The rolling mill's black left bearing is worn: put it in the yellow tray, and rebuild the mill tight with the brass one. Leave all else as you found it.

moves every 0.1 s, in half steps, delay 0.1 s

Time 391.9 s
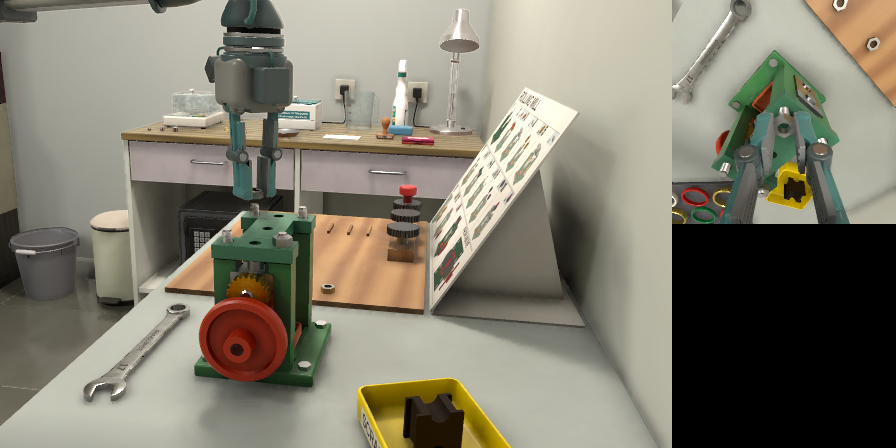C516 R472538421500600499580501560016e447483421

R500510500
R500510500
R500510500
R500510500
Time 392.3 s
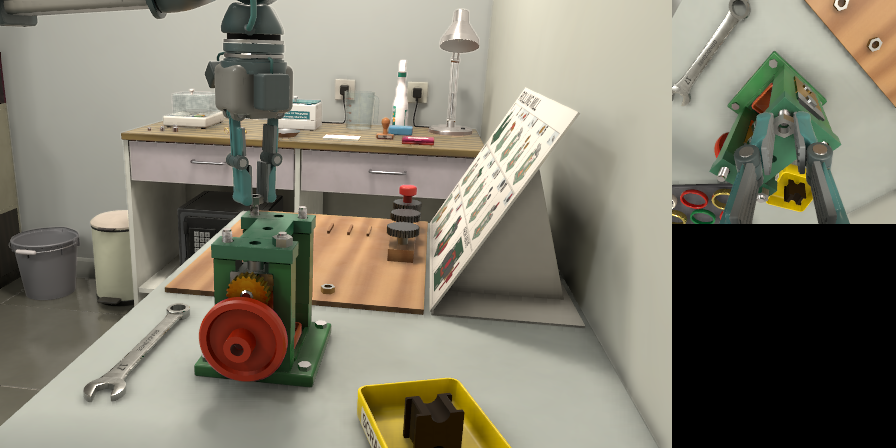C516 R472539421500600499580501560016e447485421

R500510500
hold
hold
hold
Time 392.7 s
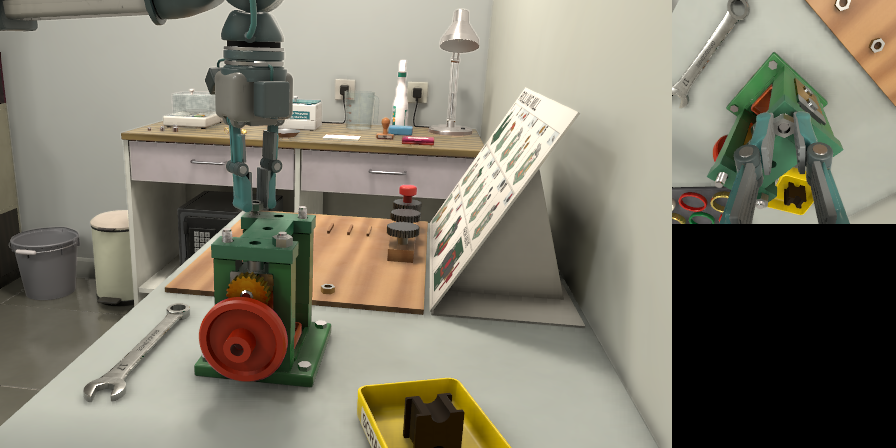C516 R472541421500600500580501560016e447486421

R500500500500540500500
R500502500500582500500
R500502500500616500500
R500502500500630500500
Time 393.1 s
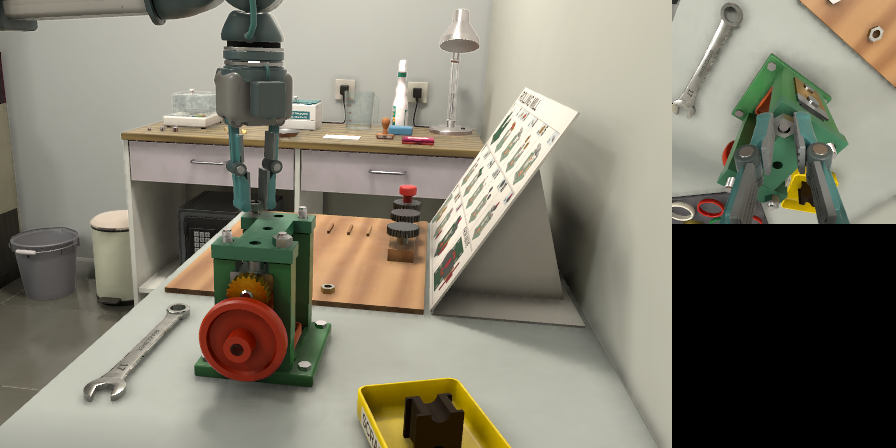C516 R472541421500600500590500543016e447486421

R500500500500636498500
R500500500500638498500
R500500500500636500500
R500500500500636500500
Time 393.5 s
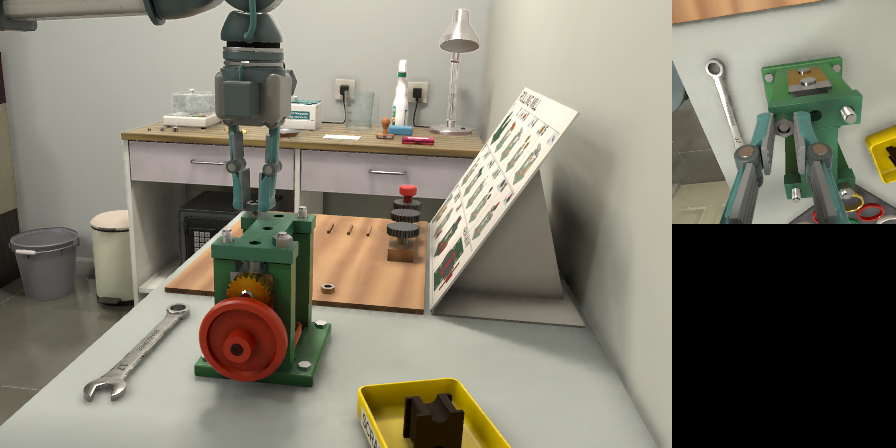C516 R472541421500600500594500466016e447486421

R500500500500636500500
R500500500500638500500
R500500500500638500500
R500500500500638500500
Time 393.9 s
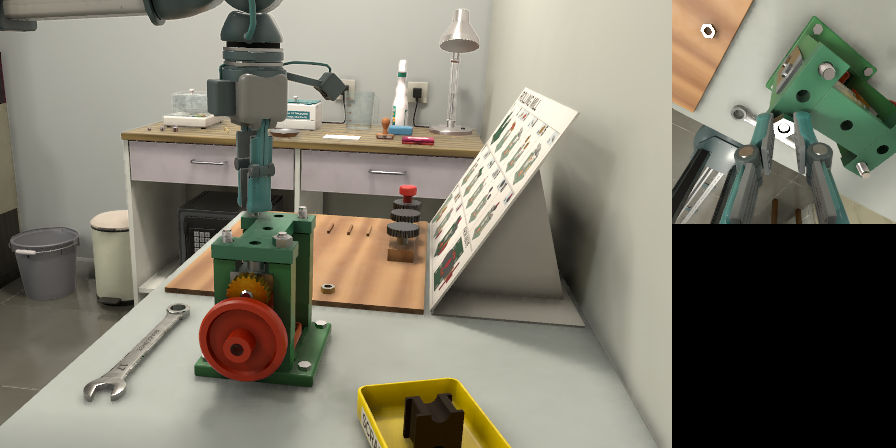C516 R472541421500600500540500408016e447486421

R500500500500636500500
R500500500500636500500
R500500500500638500500
R500500500500638500500
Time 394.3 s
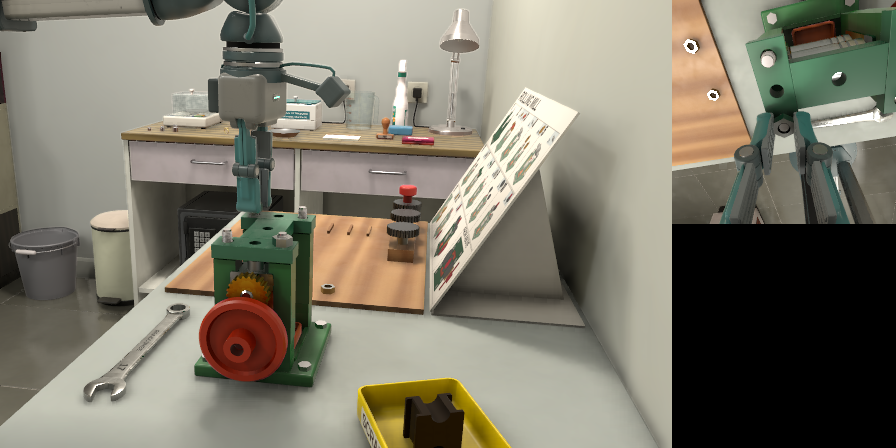C516 R472541421500600500460500408016e447486421

R500500500500638500500
R500500500500636500500
R500500500500636500500
R500500500500638500500
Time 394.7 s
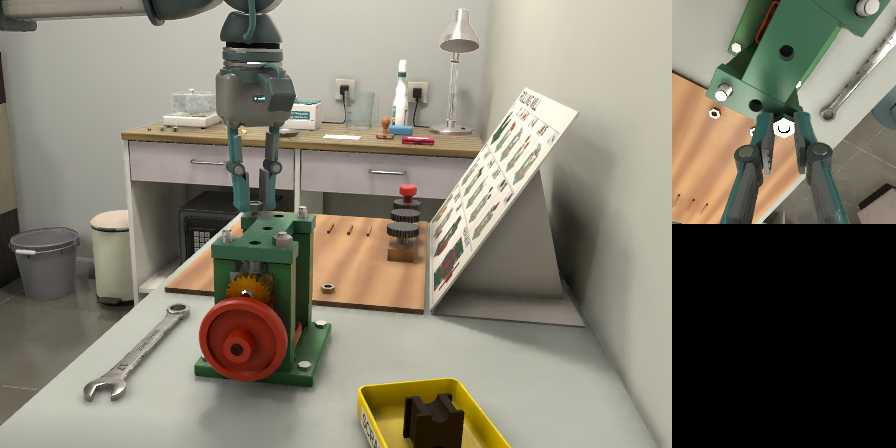C516 R472541421500600500406500467016e447486421

R500500500500638500500
R500500500500638500500
R500500500500636500500
R500500500500634500500
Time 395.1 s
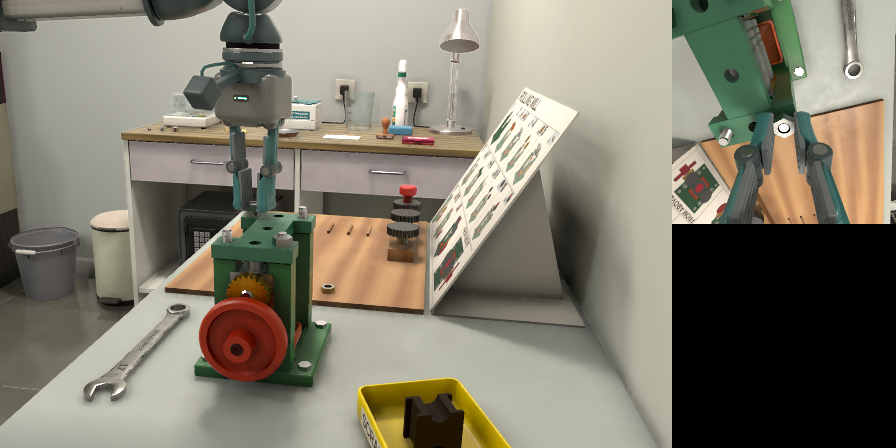C516 R472541421500600500411500547016e447486421

R500498500500622500500
R500498500500602500510
R500498500500566500509
hold
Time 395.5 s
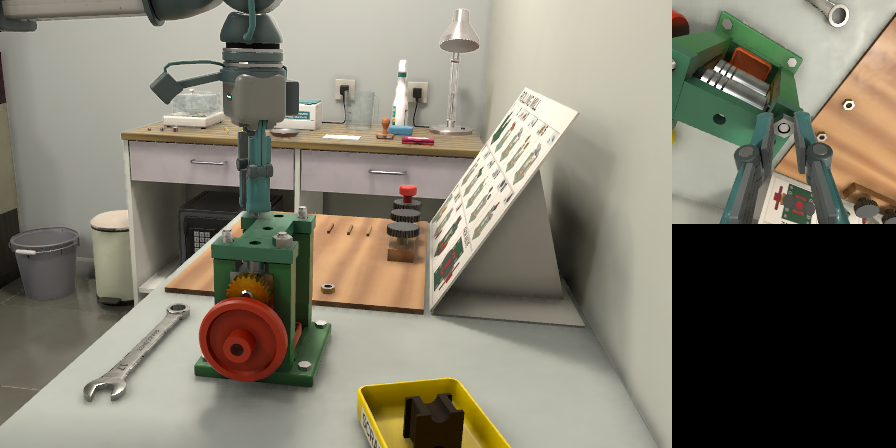C516 R472541421500600500466500594016e447486421

hold
R500502500500496500500
R500500500500458500500
R500500500500418500500
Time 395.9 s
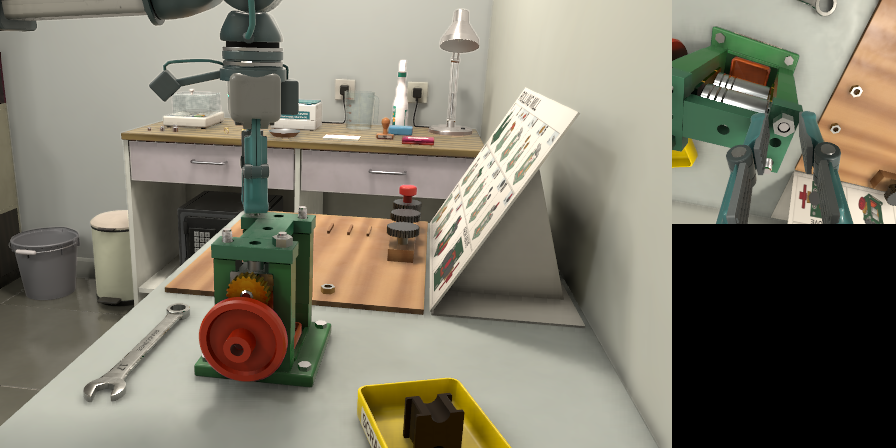C516 R472541421500600500479500598025e447486421

R500500500500384500500
R500500500500370500500
R500500500500362500500
R500500500500360500500
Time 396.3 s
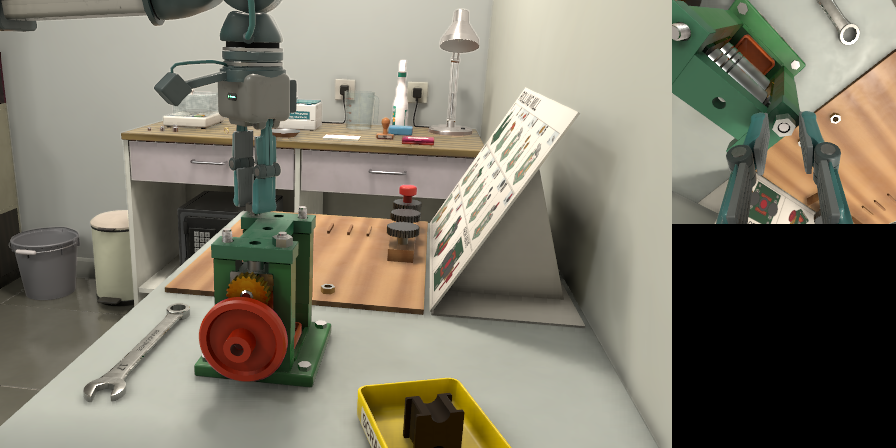C516 R472541421500600500429500570025e447486421

R500500500500360500500
R500500500500362500500
R500500500500362500500
R500500500500360500500
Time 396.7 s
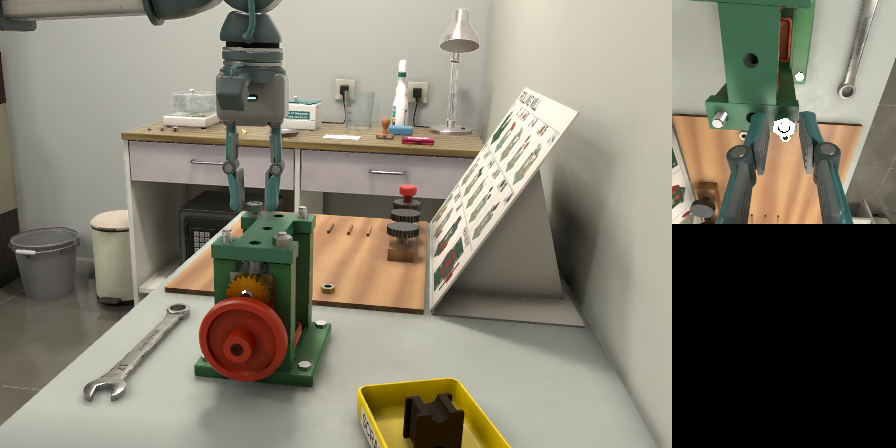C516 R472541421500600500400500494025e447486421

R500500500500360500500
R500500500498360500500
R500500500498360500500
R500500500500360500500
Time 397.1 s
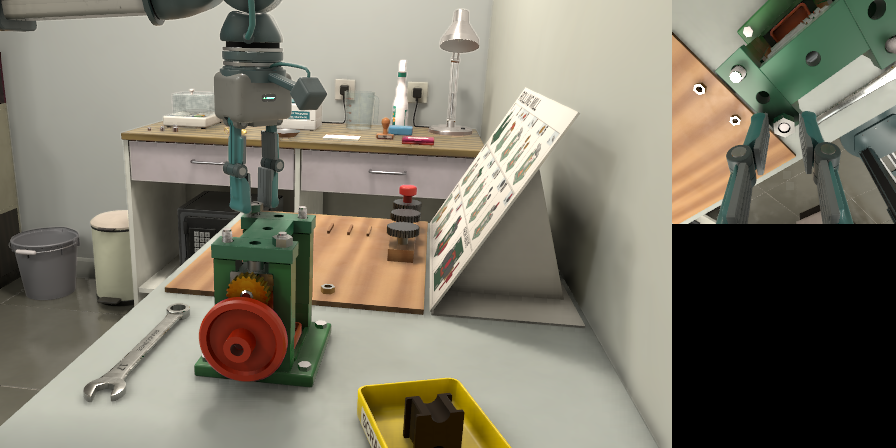C516 R472541421500600500437500422025e447486421

R500500500500360500500
R500500500500362500500
R500500500500362500500
R500500500500360500500
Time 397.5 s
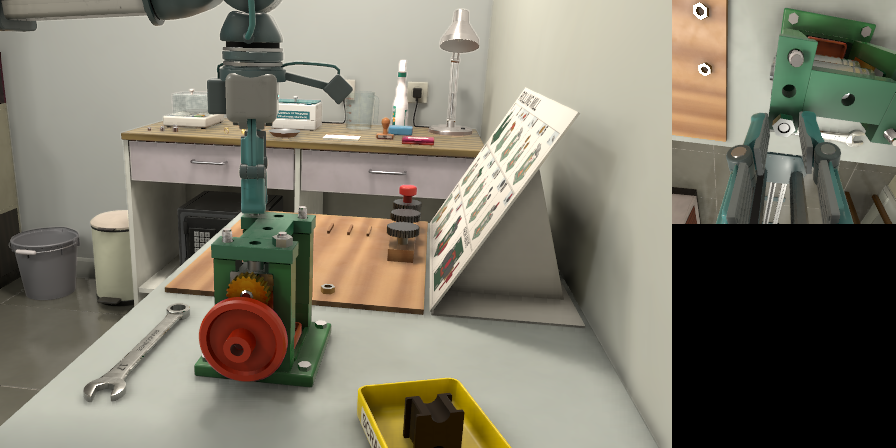C516 R472541421500600500516500401025e447486421

R500500500500360500500
R500500500500360500500
R500500500500360500500
R500500500500360500500
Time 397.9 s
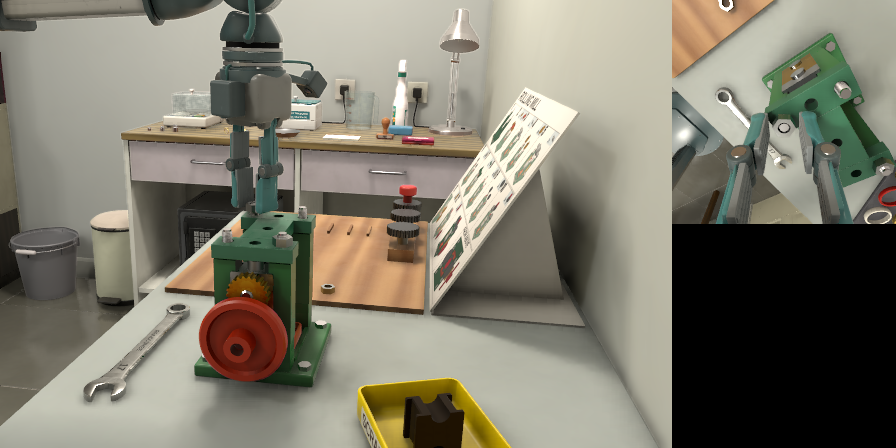C516 R472541421500600500584500445025e447486421

R500500500500362500500
R500500500500364500500
R500500500500378500500
R500500500500396500500
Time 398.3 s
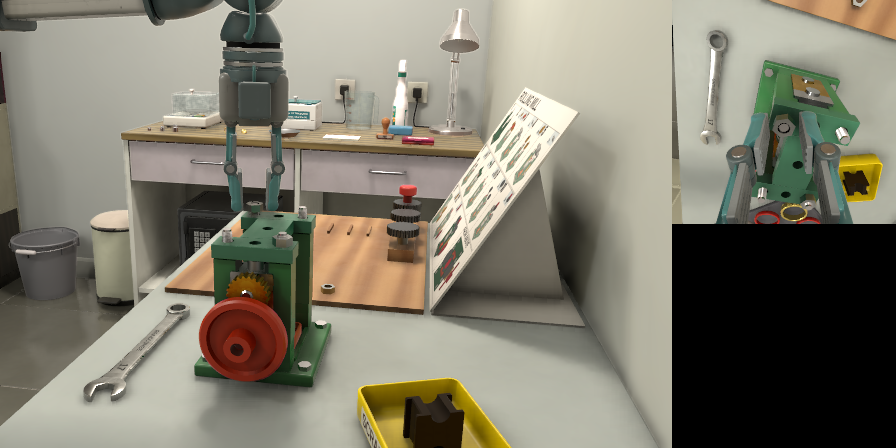C516 R472541421500600500597500525025e447486421

R500500500500434500500
R500500500500466500500
hold
R500500500500498500475
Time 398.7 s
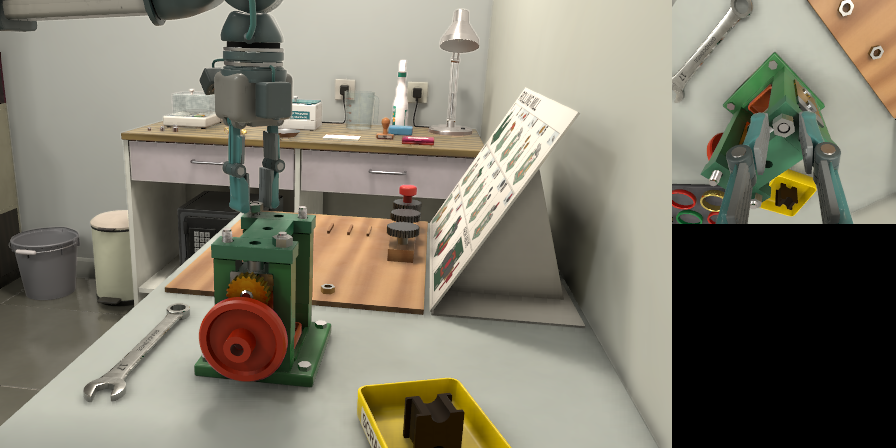C516 R472541421500600500575500566025e447486421

hold
hold
hold
hold
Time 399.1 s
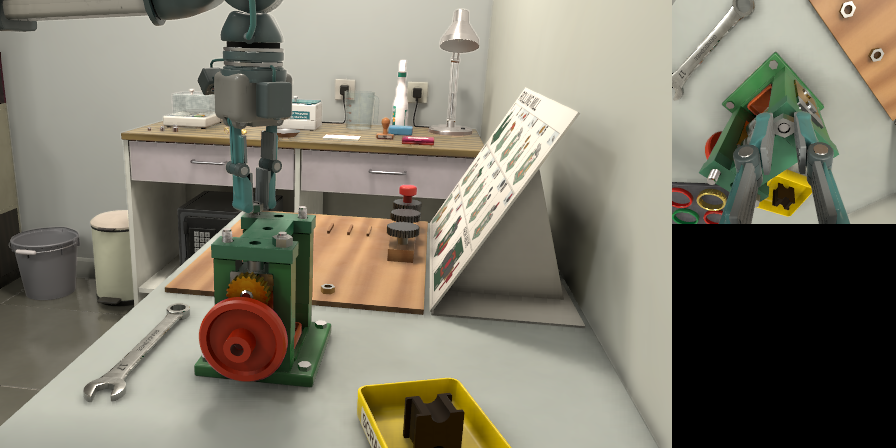C516 R472541421500600500574500567016e447486421

hold
hold
hold
R500500500500542500500
R500500500500584500500
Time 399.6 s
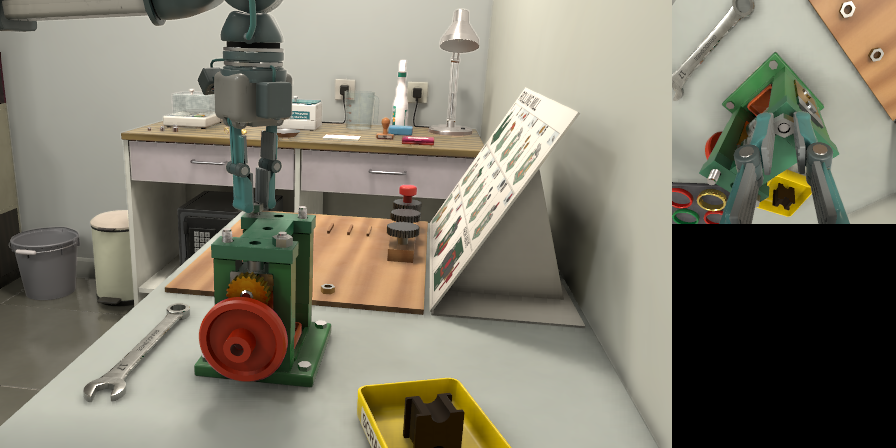C516 R472541421500600500575500566016e447486421

R500500500500620500500
R500500500498632500500
R500500500498636500500
R500500500500638500500
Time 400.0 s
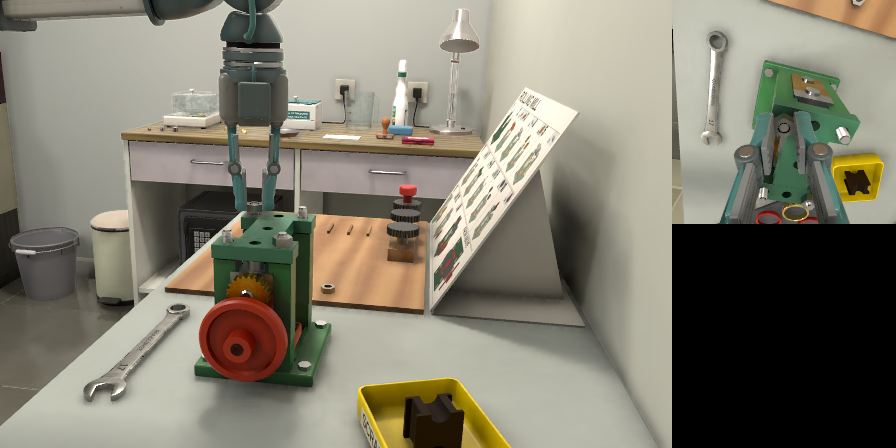C516 R472541421500600500600500503016e447486421

R500500500500640500500
R500500500500640500500
R500500500500640500500
R500500500500640500500
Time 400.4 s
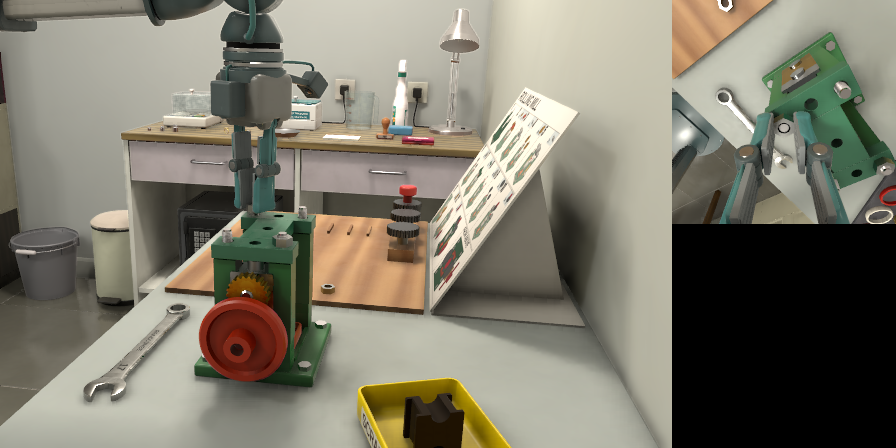C516 R472541421500600500570500428016e447486421

R500500500500640500500
R500500500500640500500
R500500500500638500500
R500500500500638500500
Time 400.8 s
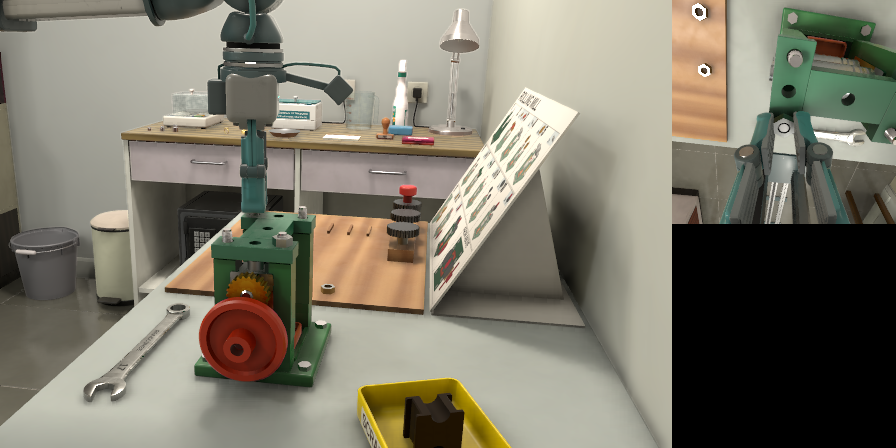C516 R472541421500600500494500400016e447486421

R500500500500640500500
R500500500500640500500
R500500500500640500500
R500500500500640500500
